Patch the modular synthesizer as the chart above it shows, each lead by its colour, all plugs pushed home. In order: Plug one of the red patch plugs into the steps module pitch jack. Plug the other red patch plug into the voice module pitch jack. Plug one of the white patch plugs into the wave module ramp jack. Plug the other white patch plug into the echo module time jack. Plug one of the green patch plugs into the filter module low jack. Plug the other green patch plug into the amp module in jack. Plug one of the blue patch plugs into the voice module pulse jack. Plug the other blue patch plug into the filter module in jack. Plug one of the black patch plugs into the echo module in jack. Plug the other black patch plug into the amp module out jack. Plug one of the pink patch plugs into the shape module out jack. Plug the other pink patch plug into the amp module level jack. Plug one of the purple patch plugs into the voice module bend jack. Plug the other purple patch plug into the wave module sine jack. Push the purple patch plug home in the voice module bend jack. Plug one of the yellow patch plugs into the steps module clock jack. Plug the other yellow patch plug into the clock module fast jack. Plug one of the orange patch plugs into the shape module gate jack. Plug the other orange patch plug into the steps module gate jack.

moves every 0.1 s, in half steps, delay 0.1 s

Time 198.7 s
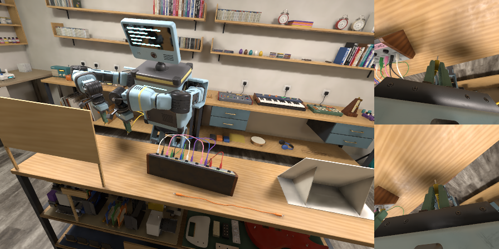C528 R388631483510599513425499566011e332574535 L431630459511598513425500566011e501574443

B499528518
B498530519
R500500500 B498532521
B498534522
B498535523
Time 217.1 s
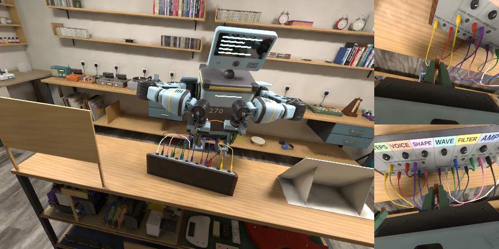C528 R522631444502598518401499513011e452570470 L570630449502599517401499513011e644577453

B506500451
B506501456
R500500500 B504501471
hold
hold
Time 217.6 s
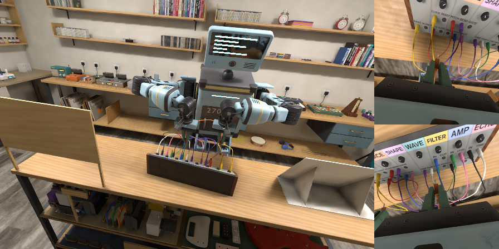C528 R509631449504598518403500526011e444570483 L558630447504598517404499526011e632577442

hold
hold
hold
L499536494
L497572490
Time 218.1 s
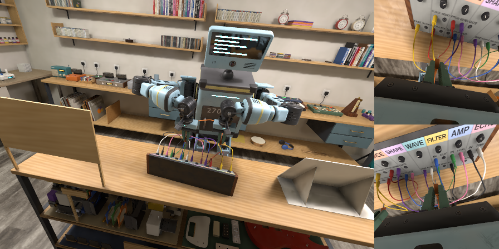C528 R510631449504598518403499525011e444570483 L558630447504599517403499526011e633577443

R498502498 L496594485
L494594481500500502500e494548499
L495580479e492538501
L493554477
L496528483
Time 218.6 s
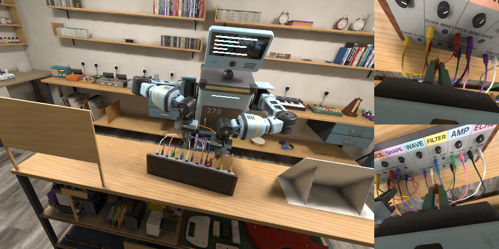C528 R509631448504598518403499525011e444570483 L557653442504598517403499526011e631589442

hold
hold
L500498500
hold
hold
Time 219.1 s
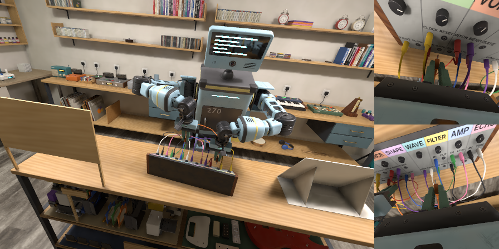C528 R509631449504598518403499525011e444570483 L557656441503599517403499526011e630591442

hold
hold
hold
hold
hold
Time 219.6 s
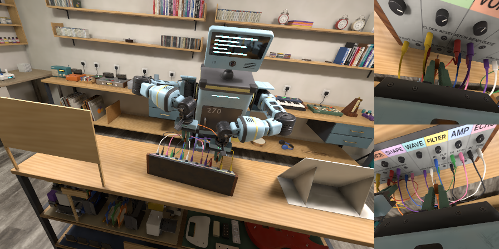C528 R509631449504598518403499525011e444570483 L557655441503598517403499526011e630591442

hold
hold
L497510492498500500500
L494522485498498498500
L494528483
L494526483498500500500
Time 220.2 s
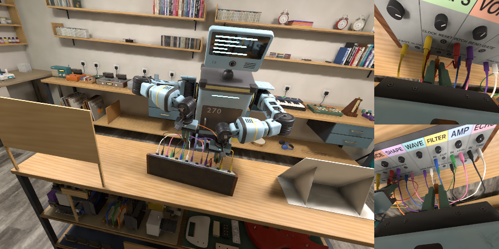C528 R509631449504598518403499525011e444570483 L556658439504599516403500525011e628593443

L496524483
L496522483498500502500
L496518485
hold
hold
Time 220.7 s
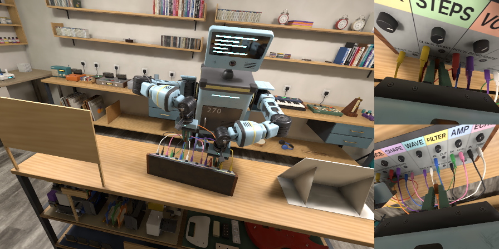C528 R510631449504598518403499525011e444570483 L556661437505598517403500525011e626595443

L497516490
hold
hold
L499508494
L500500498498500502510
L500498500498500502508
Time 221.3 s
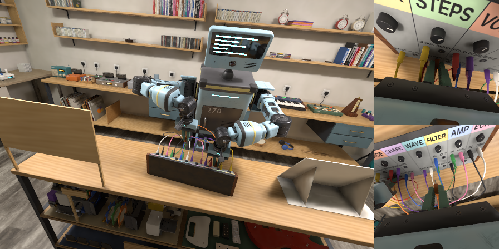C528 R509631449504598518403499525011e444570483 L556661437504599517403500525011e627595443

hold
hold
L500494502500500500500
L501470506
L503438510e508460497
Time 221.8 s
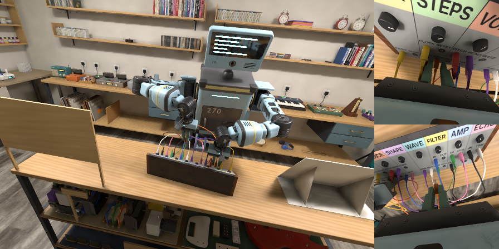C528 R509631449504598518403499525011e444570483 L556661437504599516403500525019e627594443

L505408511e510444497
R510502499 L509392505e512440499
R545506494 L535408490e532452500
R584510486 L563434476e558466503
R607520479 L585460466e572480505
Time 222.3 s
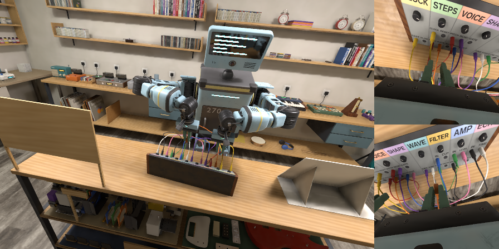C528 R515632448504598518403499525011e450569476 L561636437504599516403500525019e636580442

R606530475 L589472465e573486509
R565556476 L567488476
R524570473 L538492489
R497566473 L515500496
R491548475 L504502497
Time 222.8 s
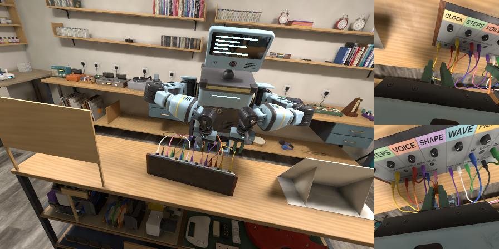C528 R534643441504598518403499525011e463574465 L578631431503599516403499525019e648578444

R494526483
L502502500
hold
hold
hold
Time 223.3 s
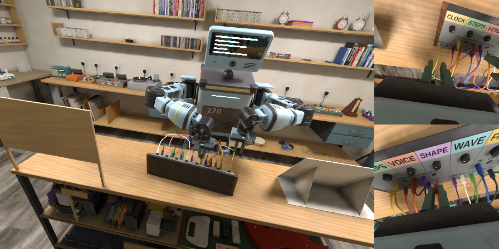C528 R533650438504598518403499525011e464578464 L578631430504599516403500525019e649579444

L500500500
hold
hold
hold
R499512492e506500497
R500524484
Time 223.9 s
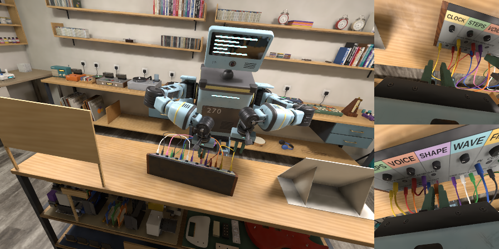C528 R533650438504598518403499525011e464578464 L578631430504599516403500525019e649579444

R498528482
R496526483
R496524483
R496524483498500502500
R496522485496500501500
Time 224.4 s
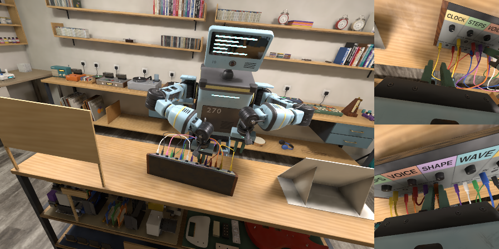C528 R532656434504598518403499525011e466581463 L578631431504599516403500525019e649578444

hold
R497516490
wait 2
R499508494498500500500
R500502500498500500510
R500500500498500500508
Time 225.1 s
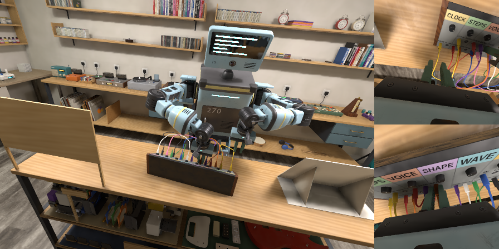C528 R532656434504598519403499525011e466581463 L578631430504599516403500525019e649579444

hold
hold
hold
hold
R502494502
R503470508
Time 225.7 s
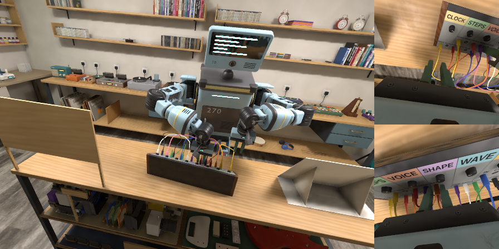C528 R532656434504598518403499525019e466581463 L578631430504599516403500525019e649578444

R502440512500500500540e493462507 L500500500500500500540
R495410511498500500540e486446514 L494496499498500500540
R481396508492500501540e475442525 L484490496492500501540
R449406506479500505540 L459476487479500505540
R417424504467500508527 L436464480467500508500
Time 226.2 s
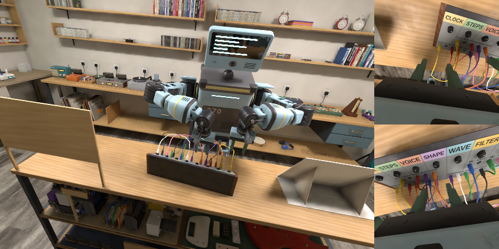C528 R529635436503599513403500525060e459568469 L576629429503599511403500525062e647576444

R401434504461500509500 L424456479461500509500
R401440504461500509500e423474583 L426454479463500509500e456460501
R421450502469500508500 L440462480469500508500e461464503
R443462501477500507500 L458472485477500507500
R472480499487500504500 L479484491487500504500
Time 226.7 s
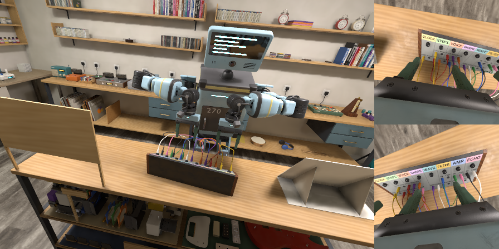C528 R506619437495598480403500525080e441562489 L558618424495598480403500525080e636567444

R492496499
hold
hold
hold
hold
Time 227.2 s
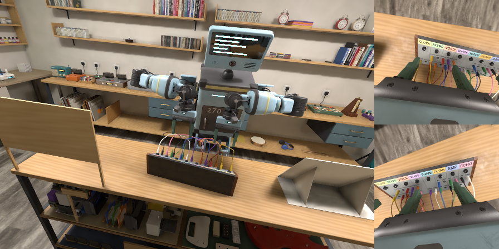C528 R503617437494597476403500525080e440562490 L556617423494597476403500525080e635567444

hold
hold
hold
hold
hold
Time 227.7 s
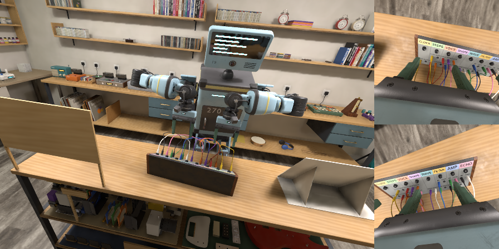C528 R503617437494597476403500525080e441562490 L556617423494597476403500525080e635567444

hold
hold
hold
hold
hold
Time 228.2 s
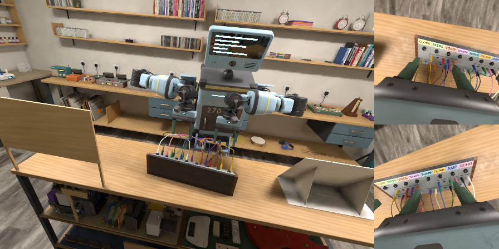C528 R503617437494597476403500525080e441562490 L556617423494597476403500525080e635567444

done
